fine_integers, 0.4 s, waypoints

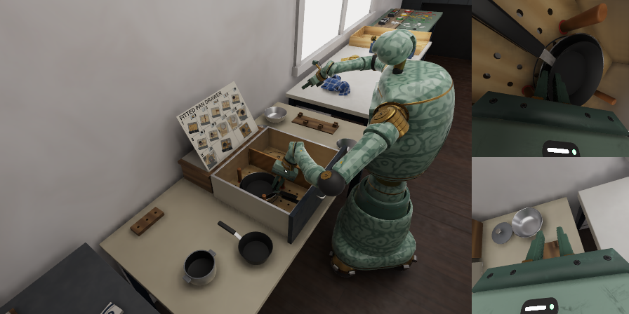R 551 -383 948, 70 -19 -69, -26 -97 0, 26. L 481 348 787, 34 32 -88, 91 12 40, 12. Base. Camera 158 1271 1768, 38 -68 -63, -90 -43 -8
55102,-38300,94805,27662,-3666,11953,2558,48117,34809,78660,19010,23085,7351,1213,0,0,0

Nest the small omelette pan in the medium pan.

55077,-38310,94830,27662,-3666,11958,2558,47792,35545,84356,19478,22985,7094,1269,0,3,1
